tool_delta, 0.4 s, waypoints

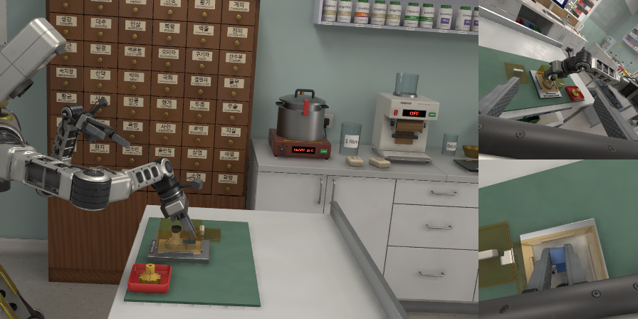R -92 632 1621, 48 88 2, 4 0 -100, 19. L -365 426 1856, 77 24 -59, -49 -38 -79, 110. Camera 1540, 2 24 97, 100 -7 0

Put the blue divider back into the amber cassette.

R500500501500500500519 L500500500
